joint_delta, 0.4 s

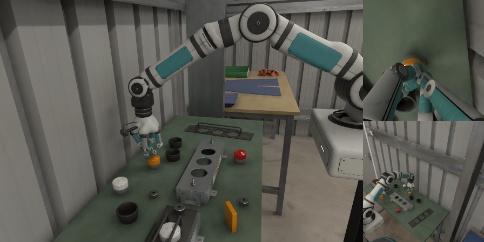R joints -7 53 69 1 58 78, 723 84 57, 0 1 -100, 32 -95 -1, 7, tips 0 -15 150, 0 -5 148, 1 4 149, -4 15 153, -12 -4 139. Torso joints 692. Base. Camera 338 824 490, 30 -89 -35, -95 -30 -4

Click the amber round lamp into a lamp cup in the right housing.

R498491511488499509496t500500497i511499499m507507498r498497494l497499508 B500500500
